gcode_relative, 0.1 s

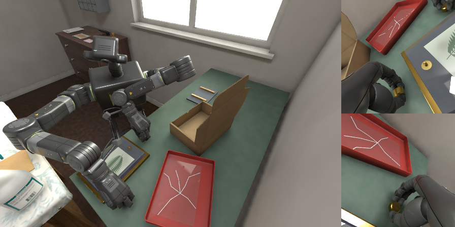R 677 -109 -3, 0 0 -100, 87 49 0, 17, tips 15 30 124, 24 61 125, 6 62 125, -10 40 62, -21 40 56. L 434 20 -5, 0 0 -100, -87 -49 0, 10, tips 15 -36 123, 23 -60 125, 6 -61 124, -10 -40 60, -21 -39 55. Base. Camera 934 -32 605, -67 28 -68, 40 92 -1

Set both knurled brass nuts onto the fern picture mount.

T1 G91 G1 X-0.2 Y0.3 Z0.6 A0.0 B0.0 C0.0 S2.2
T1 M100 (thumb) 0.1 -1.6 0.8
T1 M100 (index) 0.0 1.0 1.0
T1 M100 (middle) 0.0 1.0 0.7
T1 M100 (ring) 0.1 0.0 -1.7
T1 M100 (little) -0.2 0.0 -1.2
T2 G91 G1 X0.3 Y-0.1 Z0.6 A0.0 B0.0 C0.0 S0.0
T2 M100 (middle) -0.4 1.0 -0.7
T2 M100 (little) 0.0 0.1 -1.0
